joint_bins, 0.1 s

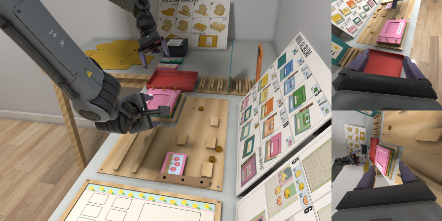R joints -44 40 -16 85 -12 34 -110, 163 -275 82, 63 63 -46, -1 -58 -81, 66. L joints 16 29 -48 70 -59 8 143, 324 57 107, -13 -82 -55, -82 41 -40, 94. Torso joints 773. Base. Camera -50 -876 463, 34 79 -52, 90 -43 -5

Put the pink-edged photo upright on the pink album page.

129 141 125 134 125 115 120 179 128 128 128 128 128 128 128 255 128 128 128 128
